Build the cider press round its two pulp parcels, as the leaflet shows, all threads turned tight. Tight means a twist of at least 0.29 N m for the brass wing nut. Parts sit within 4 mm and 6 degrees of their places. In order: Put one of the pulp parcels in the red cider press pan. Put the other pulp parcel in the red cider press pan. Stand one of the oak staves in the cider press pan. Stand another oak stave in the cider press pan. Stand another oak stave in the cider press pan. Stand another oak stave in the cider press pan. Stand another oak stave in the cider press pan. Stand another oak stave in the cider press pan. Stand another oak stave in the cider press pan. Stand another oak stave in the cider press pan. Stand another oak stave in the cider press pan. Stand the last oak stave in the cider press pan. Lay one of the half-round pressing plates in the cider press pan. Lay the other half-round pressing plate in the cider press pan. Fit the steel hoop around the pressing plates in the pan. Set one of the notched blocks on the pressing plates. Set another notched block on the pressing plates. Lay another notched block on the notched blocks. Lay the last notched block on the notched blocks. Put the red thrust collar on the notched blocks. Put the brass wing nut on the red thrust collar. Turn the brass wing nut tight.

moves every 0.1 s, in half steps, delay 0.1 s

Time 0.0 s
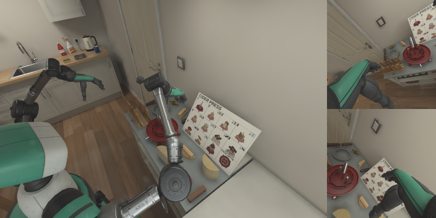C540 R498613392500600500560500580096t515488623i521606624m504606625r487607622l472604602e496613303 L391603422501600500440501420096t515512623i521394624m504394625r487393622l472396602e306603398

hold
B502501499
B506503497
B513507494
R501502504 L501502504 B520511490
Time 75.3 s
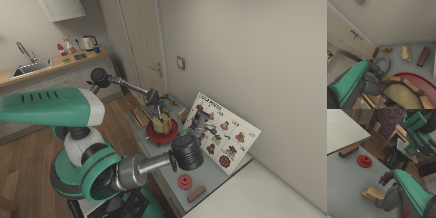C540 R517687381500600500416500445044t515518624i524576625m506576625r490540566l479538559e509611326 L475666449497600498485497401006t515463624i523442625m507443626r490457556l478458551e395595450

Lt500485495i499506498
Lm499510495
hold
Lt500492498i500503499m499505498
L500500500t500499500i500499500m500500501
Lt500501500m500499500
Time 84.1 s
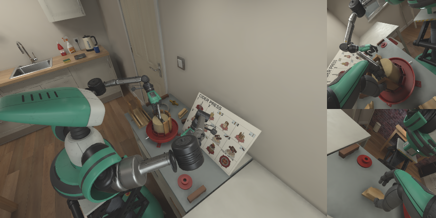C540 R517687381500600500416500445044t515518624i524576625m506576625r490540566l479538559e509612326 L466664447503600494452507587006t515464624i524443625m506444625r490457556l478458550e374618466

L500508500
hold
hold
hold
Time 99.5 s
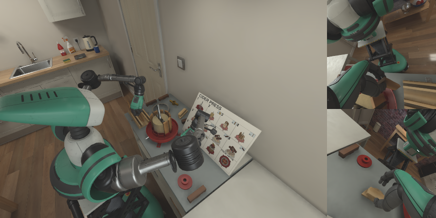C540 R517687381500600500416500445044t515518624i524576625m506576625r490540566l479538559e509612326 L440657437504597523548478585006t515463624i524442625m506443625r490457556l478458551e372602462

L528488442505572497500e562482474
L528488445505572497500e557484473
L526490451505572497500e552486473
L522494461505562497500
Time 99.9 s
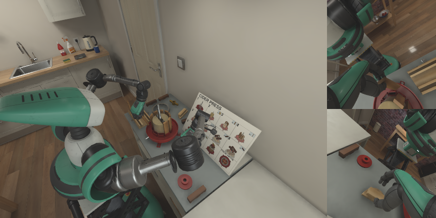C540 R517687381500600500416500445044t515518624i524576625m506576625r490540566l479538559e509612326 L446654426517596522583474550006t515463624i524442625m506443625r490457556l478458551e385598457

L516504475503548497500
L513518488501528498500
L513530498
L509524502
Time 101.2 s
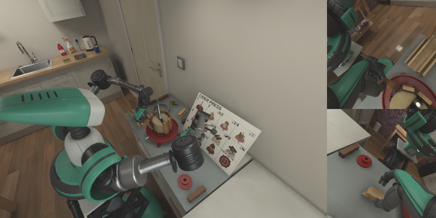C540 R517687381500600500416500445044t515518624i524576625m506576625r490540566l479538559e509612326 L450658422525595518593472524006t515464624i524443625m507443625r490457556l478458551e393599454

hold
L502500501500502500500
L500502506500504500500
L501506508500504500500
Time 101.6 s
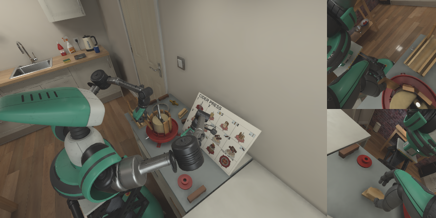C540 R517687381500600500416500445044t515518624i524576625m506576625r490540566l479538559e509612326 L450659422525595518593471523006t515464624i524443625m507443625r490457556l478458551e393600454

L499508510500504500500
L500510506
L500510500
L498508496e500494497
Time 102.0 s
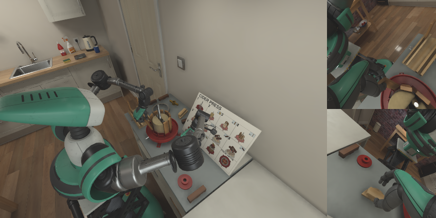C540 R517687381500600500416500445044t515518624i524576625m506576625r490540566l479538559e509612326 L451660423525595517594472521006t515464624i524443625m507443625r490457556l478458551e392601455

L495504493e500494497
L494500492
L493500489
L498500496497500503500
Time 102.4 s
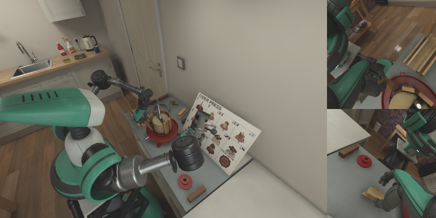C540 R517687381500600500416500445044t515518624i524576625m506576625r490540566l479538559e509612326 L450661422525595517594471521006t515464624i524443625m507443625r490457556l478458551e392600454

L504498501495500506500
L509496505492500509500
L510496506492502509500
L512498508494502510500
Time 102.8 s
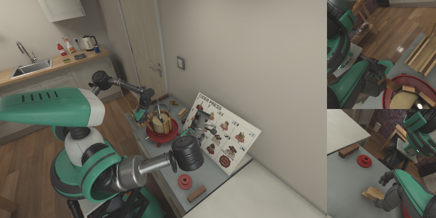C540 R517687381500600500416500445044t515518624i524576625m506576625r490540566l479538559e509612326 L451661422521597514595476522006t515463624i524443625m507443625r490457556l478458551e394601454

L512500508494502510500
L512500508494500510500
L512500508492500509500
L511502509492500509500
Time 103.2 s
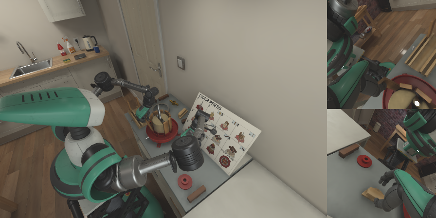C540 R517687381500600500416500445044t515518624i524576625m506576625r490540566l479538559e509612326 L453661424515599509596484522006t515463624i524443625m507443625r490457556l478458551e397603453

L509502508495502509500
L509502508495502509500
L510502506495500509500e516504490
L510502506494500508500e516504490
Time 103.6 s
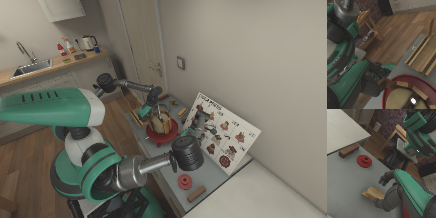C540 R517687381500600500416500445044t515518624i524576625m506576625r490540566l479538559e509612326 L455661425508600504597491522006t515463624i524443625m507443625r490457556l478458551e400605452

L509502508495500506500
L506506508495500506500
L506508508496500505500
L506508508496500505500
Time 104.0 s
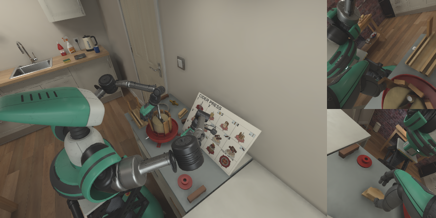C540 R517687381500600500416500445044t515518624i524576625m506576625r490540566l479538559e509612326 L456662427504600501597496522006t515463624i524443625m507443625r490457556l478458551e403606451

L505506507495500503500
L502508504
L502510501
L500512500
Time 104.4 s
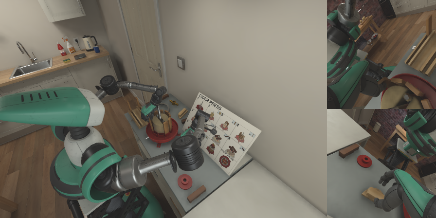C540 R517687381500600500416500445044t515518624i524576625m506576625r490540566l479538559e509612326 L457664428502600498598499522006t515463624i524443625m507443625r490457556l478458551e404608450

L500512500
L500510500
hold
hold
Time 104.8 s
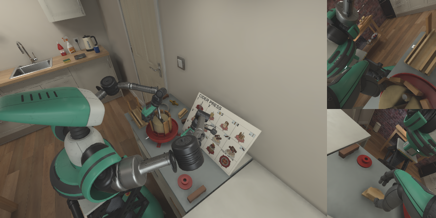C540 R517687381500600500416500445044t515518624i524576625m506576625r490540566l479538559e509612326 L457666428502600498598499522006t515463624i524443625m507443625r490457556l478458551e404610451

hold
Lt501491497i499504499m499505498
L500500500t499500500i500501500m500501500
Lt500501500i500499500m500499500
Lt500501500i500498500m500498500
Lt500501500i500497500
L498496499t500499500i500501500m500501500
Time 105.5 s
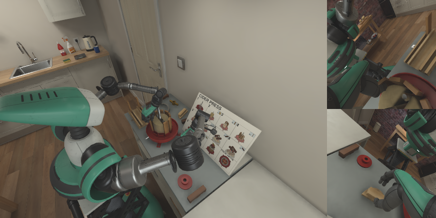C540 R517687381500600500416500445044t515518624i524576625m506576625r490540566l479538559e509612326 L457666428502600498598498522010t515466624i524440625m507441625r490457556l478458551e404610451

L496476499502496501500t500505500i500495500m500495500r500501501l500500501
L493458496502488501500t500506500m500493500r500502504l500501503e490476499
L483460496500464500500t500506500i500494500l501503504e474476512
L473478498500442500500m499497500r500502507l500501504e457486526
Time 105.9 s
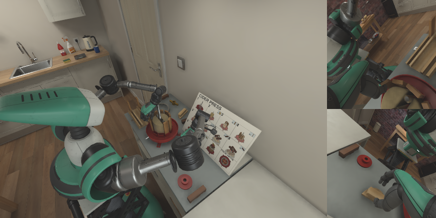C540 R517687381500600500416500445044t515518624i524576625m506576625r490540566l479538559e509612326 L457661427502600499596499527019t515470624i524436625m507436625r490458558l478459552e404608450

L463496516500428500500m499499500l500501502e435502542
L458506537500424500500l500500502e417504548
L455514559500424500500r500500502e407508547
L458518567500424500500r500500502l501500502e408510540
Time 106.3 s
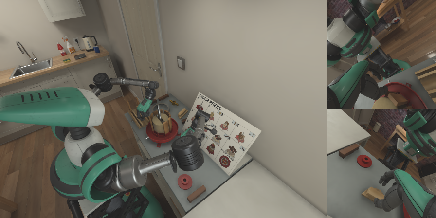C540 R517688381500600500416500445044t515518624i524576625m506576625r490540566l479538559e509612326 L449661431502600500572498570024t515472624i524434625m506434625r490460564l478461556e392606457

L467518566499424502500e412514532
L472518560499424502500l500500502e415514525
L475518563500426500500l500500502e415514519
L473518569500426500500e415514514
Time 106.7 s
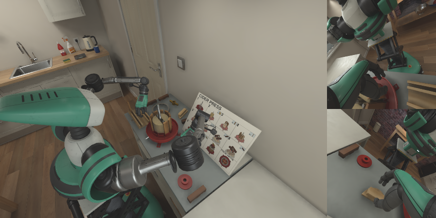C540 R517688381500600500416500445044t515518624i524576625m506576625r490540566l479538559e509612326 L443665444501600500527500596024t515473624i524434625m506434625r490460566l479461558e374609464

L469522579500426500500e416518510
L467526585500424500500e417520505
L466528592500424500500l500500501e421520501
L466528595500426500500e427520496
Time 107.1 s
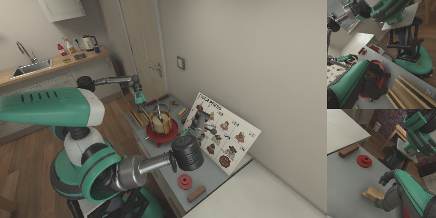C540 R517687381500600500416500445044t515518624i524576625m506576625r490540566l479538559e509612326 L437669460501600500475500597024t515473624i524434625m506434625r490460566l479461559e357612466

L469526592500426500500e434518494
L471522586500426500500e437514491
L473518577500424500500
L476514571500424500500
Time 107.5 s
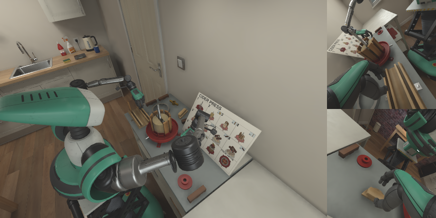C540 R517688381500600500416500445044t515518624i524576625m506576625r490540566l479538559e509612326 L430674478500600499430501572024t515473624i524434625m506434625r490460566l478461560e344616465

L478512566502424501500
L480508564502422501500
L478504568502424501500
L476500574500426500500
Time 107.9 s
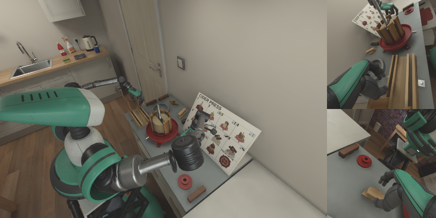C540 R517687381500600500416500445044t515518624i524576625m506576625r490540566l479538559e509612326 L426677491500600498403500526024t515473624i524434625m506434625r490460566l478461560e333619462

L480490567501428498500
L486480554503426500500
L494472532503428500500
L500472516503432500500t500498500i500502500m500503500
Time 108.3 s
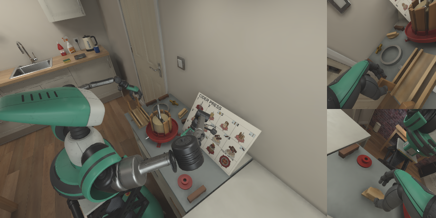C540 R517687381500600500416500445044t515518624i524576625m506576625r490540566l479538559e509612326 L422675503501600499403500476024t515473624i524434625m506434625r490460566l478461560e327620459

L502490504501452498500t500495500i500504500m500505500
L502512501500472500500m500505500
L500518500t500496500i500504500m500505500
L500510500t500496500i500504500m500505500
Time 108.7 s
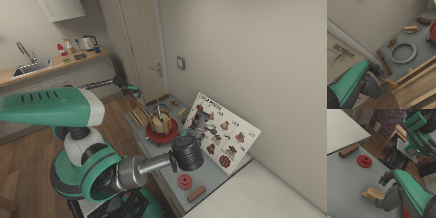C540 R517687381500600500416500445044t515518624i524576625m506576625r490540566l479538559e509612326 L423674505502600499414501449015t515468624i524438625m506439625r490460566l478461560e325621458

Lt500496500i500504500m500505500
Lt500496500i500505500
Lt500499500i499500500m500501500
Lt501492497i499503499m500504498r500500499l501500499
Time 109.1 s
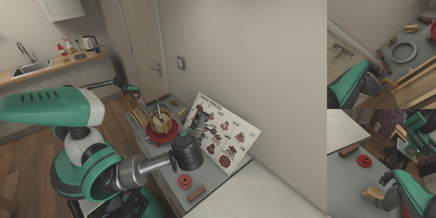C540 R517687381500600500416500445044t515518624i524576625m506576625r490540566l479538559e509612326 L423675505501600499414501449009t515466625i524442625m506443626r490460566l478461560e325621458

L500500500500498500500t502484494i498506497m499507496r500500497l501500497
Lt502480492i498509497m499510495
Li498509497r500500497
Lt502481493i499509497m500510495r500500497l500500498
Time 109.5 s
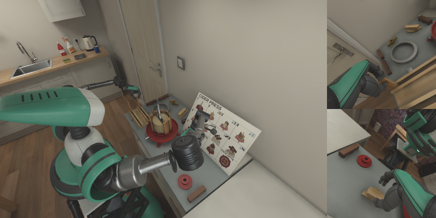C540 R517687381500600500416500445044t515518624i524576625m506576625r490540566l479538559e509612326 L423675505501600499415501448006t515464624i523442625m506443625r491460563l479461557e325621458

Ll500500498
Lr500500497l500500498
L500498500r500500497l501499498
hold
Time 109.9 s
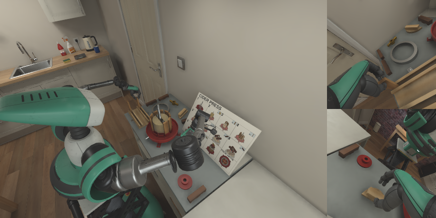C540 R517687381500600500416500445044t515518624i524576625m506576625r490540566l479538559e509612326 L423675505501600499415501448006t515464624i524442625m507443625r491460560l479460555e325621458

Lr499499498l500499498
hold
hold
L501468498r500499499l500499498
L502442491
